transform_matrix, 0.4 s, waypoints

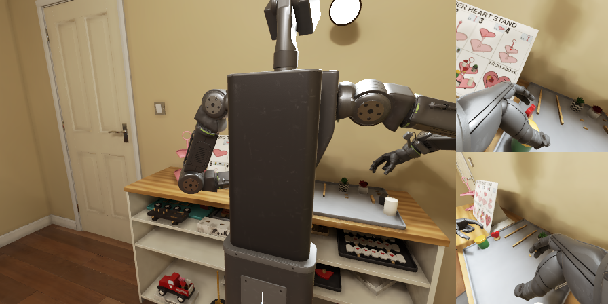R 426 -330 172, -40 52 -75, 88 45 -15, 60, tips 13 3 104, 20 76 105, 5 75 105, -8 34 56, -18 33 50. L 376 -10 105, 44 -75 -50, -86 -50 0, 64, tips 12 -1 105, 20 -77 105, 5 -77 105, -8 -34 56, -18 -33 50. Base. Camera -626 -111 463, 90 38 -22, 38 -92 -2
right matrix: -0.259 0.879 -0.401 0.426 0.722 0.452 0.524 -0.330 0.642 -0.154 -0.751 0.172; gripper: 0.060; thumb: 0.013 0.003 0.104; index: 0.020 0.076 0.105; middle: 0.005 0.075 0.105; ring: -0.008 0.034 0.056; little: -0.018 0.033 0.050
left matrix: 0.250 -0.863 0.439 0.376 -0.430 -0.505 -0.748 -0.010 0.868 -0.002 -0.497 0.105; gripper: 0.064; thumb: 0.012 -0.001 0.105; index: 0.020 -0.077 0.105; middle: 0.005 -0.077 0.105; ring: -0.008 -0.034 0.056; little: -0.018 -0.033 0.050
base: 0.000 0.000 0.000

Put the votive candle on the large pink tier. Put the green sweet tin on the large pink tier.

right matrix: 0.005 0.972 -0.236 0.400 0.651 0.176 0.738 -0.380 0.759 -0.157 -0.632 0.135; thumb: 0.012 0.003 0.104; middle: 0.005 0.074 0.105; ring: -0.008 0.034 0.055
left matrix: 0.249 -0.863 0.439 0.376 -0.430 -0.505 -0.748 -0.010 0.868 -0.003 -0.497 0.105; thumb: 0.012 -0.002 0.105; ring: -0.008 -0.034 0.055
